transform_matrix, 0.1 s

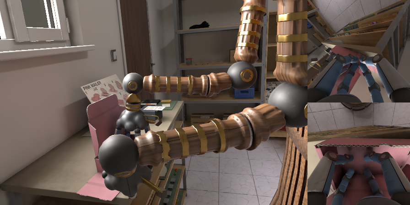R 572 -21 24, 13 -1 -99, 76 64 9, 52, tips 0 -35 178, 36 0 179, 0 36 179, -36 0 179. L 482 213 56, 26 -72 -64, -31 57 -76, 13, tips 0 16 179, 16 0 179, 0 -16 179, -16 0 179. Base. Camera 202 806 454, 29 -92 -25, -96 -28 -8
right matrix: -0.635 0.761 0.130 0.572 0.767 0.642 -0.011 -0.021 -0.092 0.092 -0.991 0.024; gripper: 0.052; thumb: 0.000 -0.035 0.178; index: 0.036 0.000 0.179; middle: 0.000 0.036 0.179; ring: -0.036 0.000 0.179
left matrix: -0.915 -0.306 0.264 0.482 -0.398 0.571 -0.718 0.213 0.069 -0.762 -0.644 0.056; gripper: 0.013; thumb: 0.000 0.016 0.179; index: 0.016 0.000 0.179; middle: 0.000 -0.016 0.179; ring: -0.016 0.000 0.179
base: 0.000 0.000 0.000

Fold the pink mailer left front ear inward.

right matrix: -0.633 0.762 0.139 0.572 0.768 0.640 -0.014 -0.022 -0.099 0.098 -0.990 0.017; gripper: 0.059; thumb: 0.000 -0.042 0.182; index: 0.042 0.002 0.183; middle: 0.000 0.036 0.178
left matrix: -0.925 -0.286 0.250 0.490 -0.374 0.580 -0.723 0.204 0.062 -0.763 -0.644 0.038; index: 0.017 0.000 0.180
